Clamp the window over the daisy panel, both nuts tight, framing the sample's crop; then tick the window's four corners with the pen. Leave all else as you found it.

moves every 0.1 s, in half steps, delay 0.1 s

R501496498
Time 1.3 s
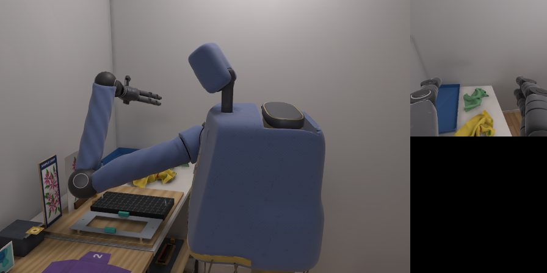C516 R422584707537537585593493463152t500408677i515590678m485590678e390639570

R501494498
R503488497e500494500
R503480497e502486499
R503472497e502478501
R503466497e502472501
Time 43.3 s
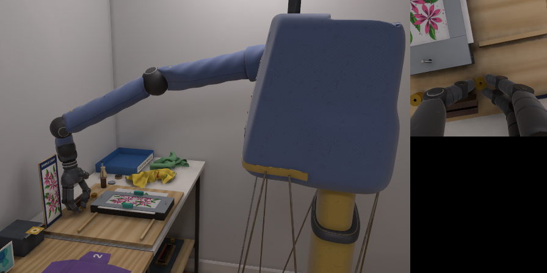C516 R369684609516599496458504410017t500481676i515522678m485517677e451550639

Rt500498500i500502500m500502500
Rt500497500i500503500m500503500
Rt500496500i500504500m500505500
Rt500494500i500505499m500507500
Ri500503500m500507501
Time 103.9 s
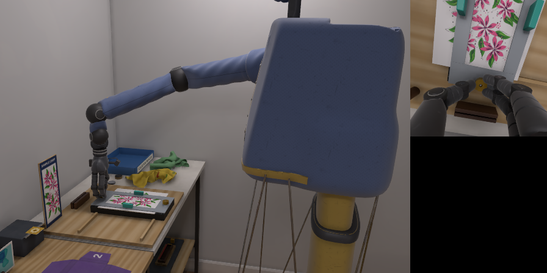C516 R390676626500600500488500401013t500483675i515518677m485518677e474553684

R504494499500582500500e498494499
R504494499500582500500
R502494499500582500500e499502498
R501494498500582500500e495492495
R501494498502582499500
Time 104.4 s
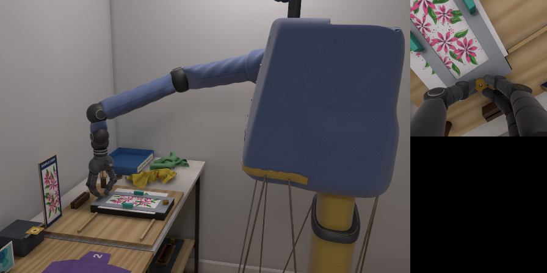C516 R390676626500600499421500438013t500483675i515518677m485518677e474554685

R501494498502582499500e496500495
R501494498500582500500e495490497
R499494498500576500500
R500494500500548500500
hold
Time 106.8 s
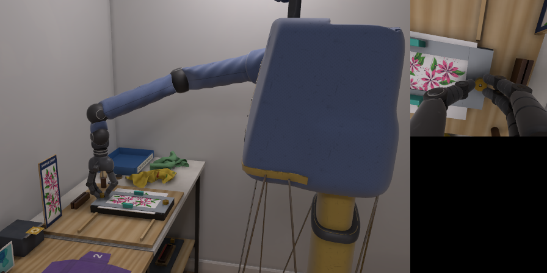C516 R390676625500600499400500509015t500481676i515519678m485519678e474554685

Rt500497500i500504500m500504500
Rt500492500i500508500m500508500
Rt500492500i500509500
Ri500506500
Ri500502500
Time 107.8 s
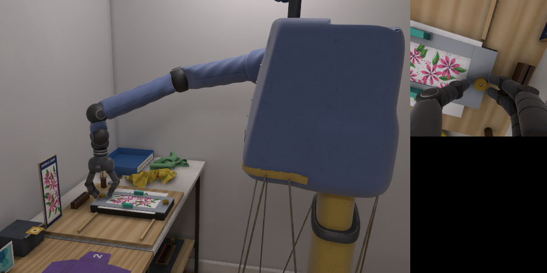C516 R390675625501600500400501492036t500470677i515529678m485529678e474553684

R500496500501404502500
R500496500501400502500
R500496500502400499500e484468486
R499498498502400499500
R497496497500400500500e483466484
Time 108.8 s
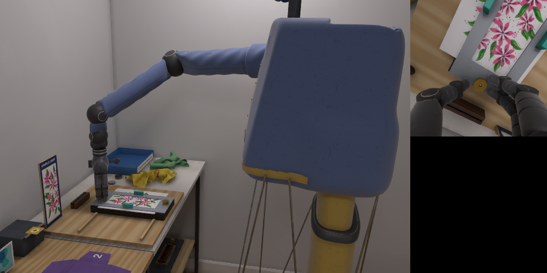C516 R389675626500600500536500407036t500470677i515529678m485529678e467534679

R500498494501398502500
R500496494501396502500
R501496496502396499500e479462468
R501498496502410499500e485482477
R501496496500432500500e498510501
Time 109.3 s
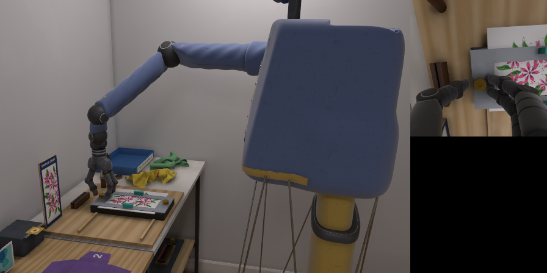C516 R389675626500600500595500469036t500470677i515529678m485529678e462522673

R503498497500460500500
Re501516504
R501498498500498500500
hold
Rt500502500i500499500m500499500
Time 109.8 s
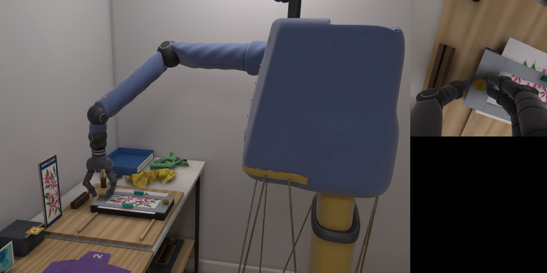C516 R389676625500600500599499513036t500470677i515529678m485529678e463524673

Rt500506500i500495500m500495500
R501496498
Rt500506500i500495500m500495500
Rt500506500i500495500m500495500
Rt500506500i500495500m500495500
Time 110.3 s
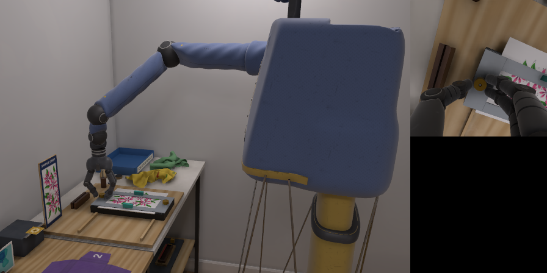C516 R389675625500600500599500512026t500476677i515524678m485524678e463524673

Rt500506500i500495500m500495500
Rt500501500i500495500m500495500
Rt500508497i500495498m500495498
Rt500519491i500486494m500487494
Rt500530485i500479491m500480491
R501496498500504500500t500530484i500478490m500479491
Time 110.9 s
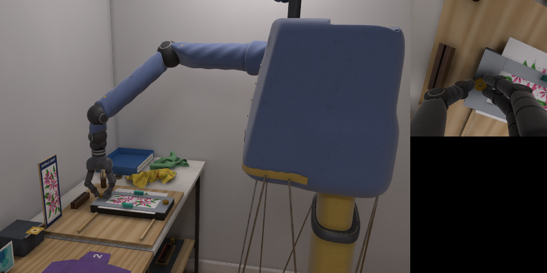C516 R389676625500600500599500512014t500481676i515519678m485518677e463524673

R501496498500510500500
R502494499500526500500i500478491
R502494499500544500500
R502494499501560502500
R502494499501574502500e510532514
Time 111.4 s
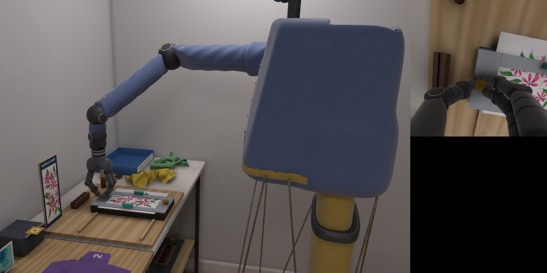C516 R388676625501600500599499486013t500483676i515518677m485518677e464526675

R502494501500580500500
R504494501500580500500
R504494499500582500500e509534510
R504496499500582500500
R504494499500580500500
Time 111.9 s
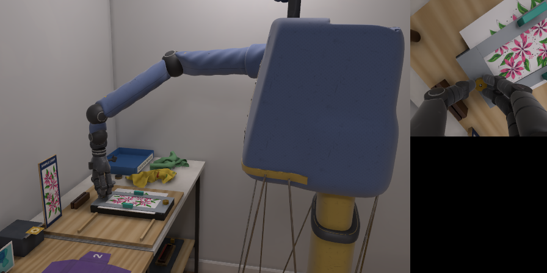C516 R389676626500600500562500422013t500483676i515518677m485518677e467535679

R504494499500582500500
R502494499500582500500e510532508
R501496498500582500500t500528486m500477490
R499496496500582500500
R498496499500468500500t500527486i500484492m500471488e494492493
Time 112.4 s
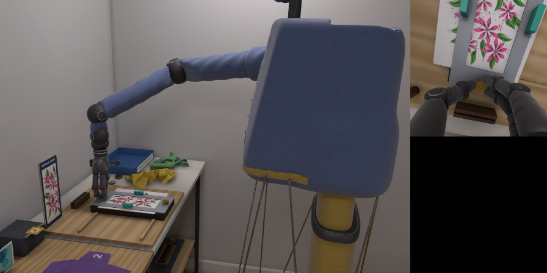C516 R390676626501600500490500400011t500484675i515513676m485523678e471544683

R494498500i500488494
hold
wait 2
R495496497t500514494i500495498m500484495
R495494497t500499500i500499500m500499500
Rt500498500i500501500m500501500
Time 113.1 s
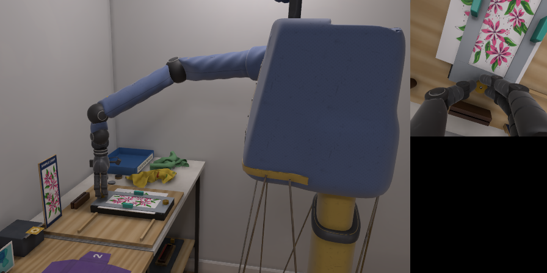C516 R390676627501600500511499401011t500484675i515511676m485524678e470542683

R495488497t500498500i500502500m500502500
R495464497t500497500i500504500m500503500
R497438503501500504500t500491500i500511500m500507499
R505426519501500518500t500488501i500517501m500508500
R512426536499500534500i500513502m500503500e573460592
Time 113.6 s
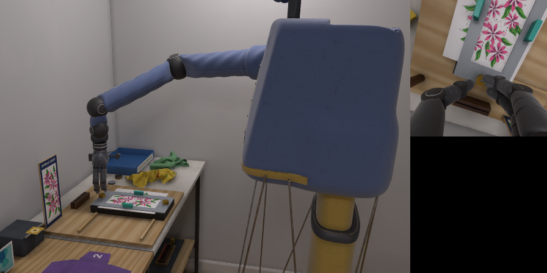C516 R389667628498600500511500401025t500476676i515519676m485529678e471538685

R515444546497500549500t500494500e596450609
R515464548495500559500t500497500e605450604
R516476543493502560500i500501500e606466593
R514482536494502553500i500501500e604504584
R512488530495500549500e605538573
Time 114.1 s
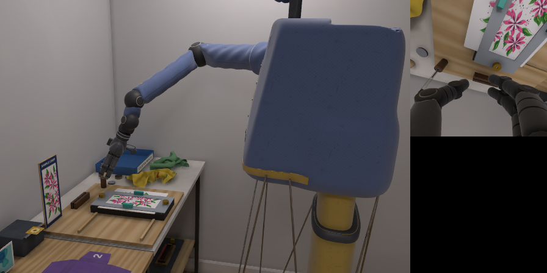C516 R392655640452588498509502400040t500468676i515530678m485531678e496525710

R512492528497500549500e606556569
R510490530497500549500e611582559
R510492530496500545500e613598550
R510492530495500543500e605602536
R508492529497500542500e582588521
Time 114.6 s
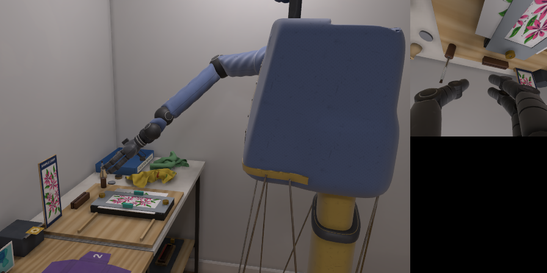C516 R393653647423564496507502400040t500468676i515530678m485531678e523541726

R508494529498500544500e558574509
R507496533498500546500e541572499
R506498538497500549500e528578490
R505498542497500551500e516582483
R502514545497502549500e501588473
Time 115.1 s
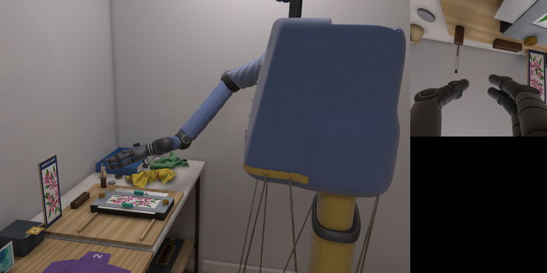C516 R394650657404526495506500400040t500468676i515530678m485531678e538560729

R494536547498502544500e485596461
R489548536500500531500e478584458
R489550520502500516500e478560466
R491534506
R498514499
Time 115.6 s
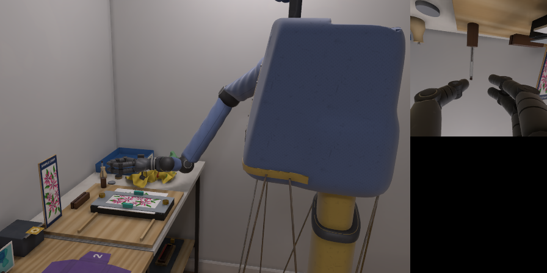C516 R392659668400500494506500400040t500468676i515530678m485531678e536579721

hold
R501498498
Rt500496500i500498500
Rt500474501i500485499m500486500
Rt500472501i500480493m500479493
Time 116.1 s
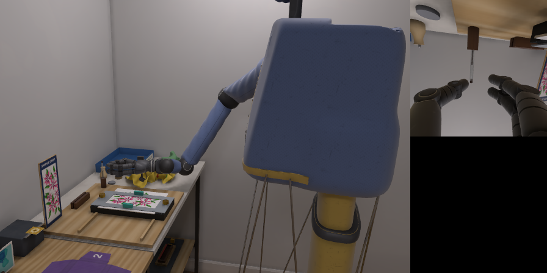C516 R391660668400500495505501400042t500466676i515529678m485531678e535581720

Rt500475500i500480493m500480493
Ri500481491m500480492
Ri500483492m500482491
Ri500485493m500484492
hold
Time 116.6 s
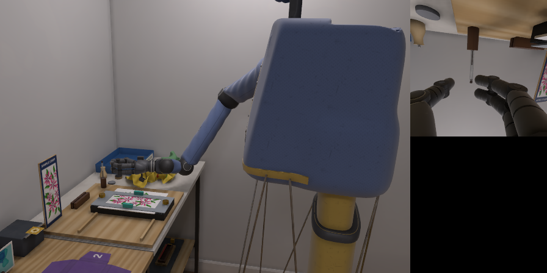C516 R391660668400500495505501400040t500436677i515499667m485499668e535581720

hold
hold
R499498496
R486506494
R473516491498500501500
R466520489
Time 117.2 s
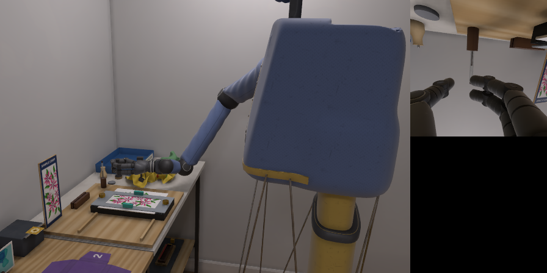C516 R390661667400500495505501400034t500436677i515493664m485493664e534582719

R464520491499502498500
R462512492e469512479
R465504493e470506481
R474498497500500500500
R486498504
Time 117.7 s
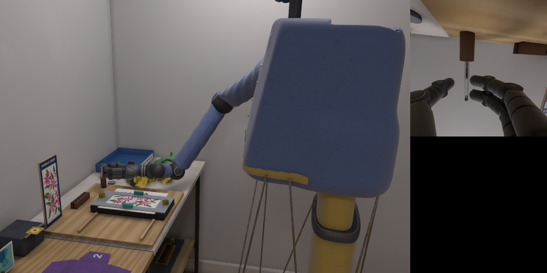C516 R379666665400500495505500400034t500436677i515493664m485493664e526586713

R496496507
R500496508
R502496506
Ri500500499
R500496500
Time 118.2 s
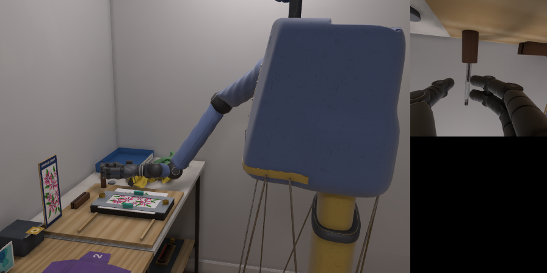C516 R377666667400500495505499400034t500436677i515493664m485493664e525586713

Ri500499498
Ri500498497m500500499
Ri500497498
Rt500520500i500496498m500499499
Rt500527500i500496499m500499499
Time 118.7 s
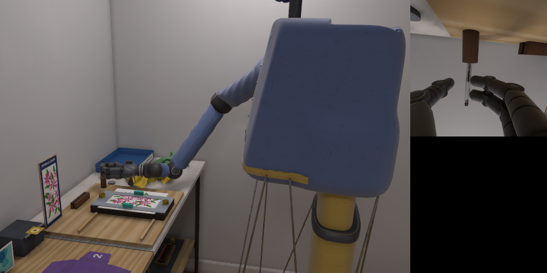C516 R377666668400500495505500400034t500436677i515493663m485493663e525586713

Rt500524501
Rt500522500i500496500
Rt500523498m500500501
Rt500525496
Rt500527492
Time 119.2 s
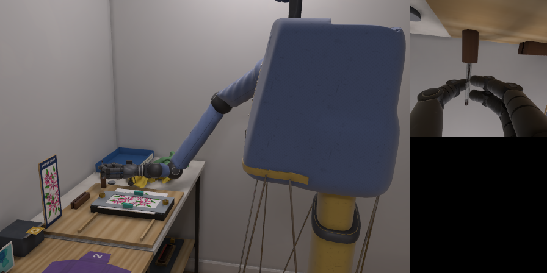C516 R377666668400500495505499400000t500470678i515493665m485493663e526586713

Rt500527492i500495496
Rt500526491i500492493m500494497
Rt500526490i500489491m500489493
Rt500528488i500485489m500484490
Rt500529488i500483488m500484489
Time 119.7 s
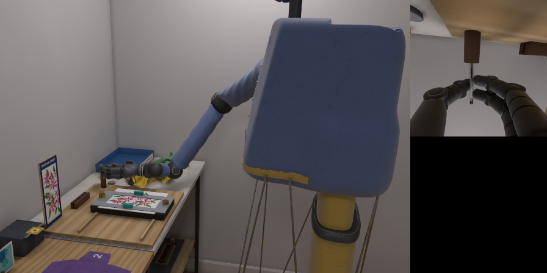C516 R377666668400500496504500400000t500476679i515498666m485499667e526586713

hold
hold
R503492497
R504486499
R504480499
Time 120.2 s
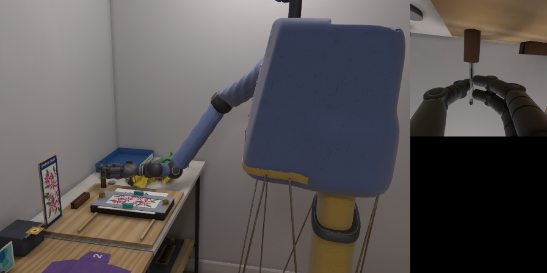C516 R377666668400500495505500400000t500476679i515497666m485498666e526586713

R506470498
R504454499e505472517
R501438498e506460523
R502426493e513456525
R508434485499496498500e518456526
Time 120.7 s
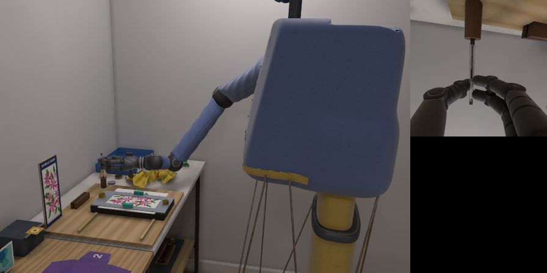C516 R378656668400500495505500400000t500476679i515498666m485498666e528579718

R514454469498488494500
R524476452498482492500
R533492431495476489500
R538502419494472487500e508468514
R540504412496468486500e501466512
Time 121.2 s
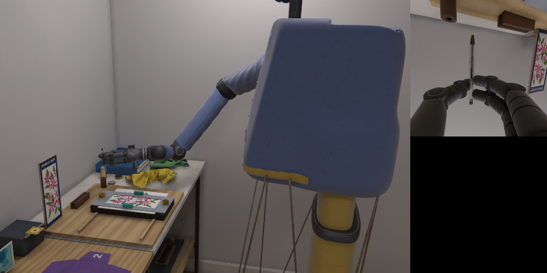C516 R384646656402507481519495402000t500476679i515498666m485498666e532569724

R540502412496468485500e501468510
R541504414494468485500e498470509
R537510424494470487500e490478503
R530524436497476488500
R519532457498484492500
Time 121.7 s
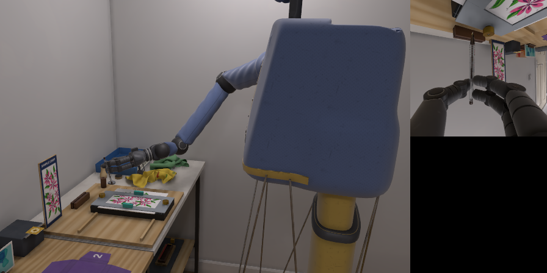C516 R395649633412517455543487411000t500476679i515498666m485498666e532561726

R511536478499492496500
R504526491
R501510496
hold
hold
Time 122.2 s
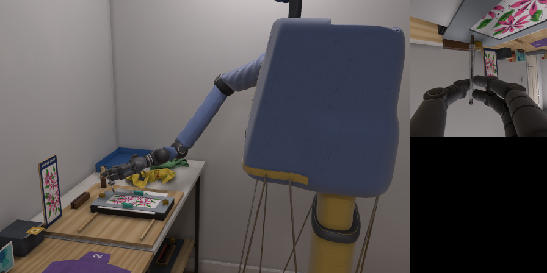C516 R396656629415519451547485413000t500476679i515498666m485498666e530564724

R499502498
R496508499
R496508499
R499506498
R505502495
R506500492
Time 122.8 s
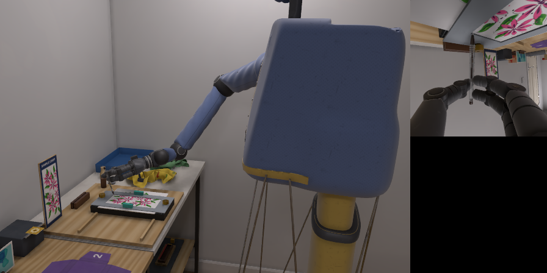C516 R395658629415519451547485413000t500476679i515498666m485498666e529566723

R508500492
R508498492
R507494494
R503488495e496490501
R501478487502498499500
